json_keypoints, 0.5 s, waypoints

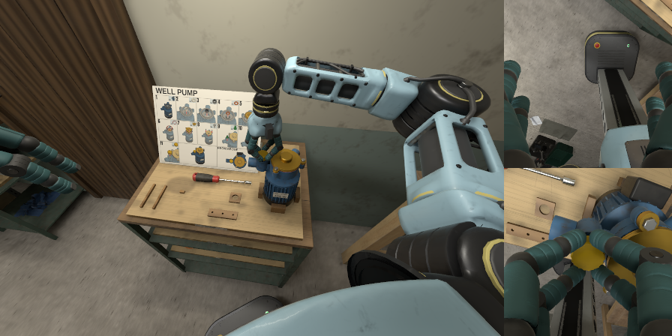R 456 -215 1027, 0 0 -100, -24 -97 0, 2, tips 19 -9 130, 19 9 130, -19 11 130, -19 -10 130. L 362 196 1205, 0 0 -100, 0 -100 0, 112, tips 19 66 131, 19 -66 131, -19 -66 131, -19 66 131. Base. Head -24 49. Camera 125 -32 1391, 60 -27 -75, -41 -91 0
{"right": {"points": [456.2, -214.5, 1146.6, 458.6, -204.2, 1026.6, 453.4, -225.2, 1026.6], "thumb": [18.9, -8.9, 130.1], "index": [18.6, 9.0, 130.0], "middle": [-18.6, 10.7, 130.0], "ring": [-18.6, -10.3, 130.4]}, "left": {"points": [362.5, 196.5, 1325.3, 362.3, 130.5, 1205.4, 362.1, 262.2, 1205.2], "thumb": [18.6, 66.1, 131.0], "index": [18.6, -66.1, 131.0], "middle": [-18.6, -66.1, 131.0], "ring": [-18.6, 66.2, 131.0]}, "base": [0.0, 0.0, 0.000], "head": [-0.421, 0.850]}

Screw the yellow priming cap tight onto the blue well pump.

{"right": {"points": [456.1, -214.8, 1148.2, 459.3, -199.3, 1028.1, 452.2, -230.7, 1028.2], "thumb": [19.2, -14.3, 130.5], "index": [18.6, 15.4, 130.5], "middle": [-18.6, 16.8, 130.4], "ring": [-18.6, -16.0, 131.0]}, "left": {"points": [361.9, 196.3, 1325.4, 361.8, 130.1, 1205.6, 361.6, 261.8, 1205.3]}, "base": [-0.2, -0.4, 0.000]}
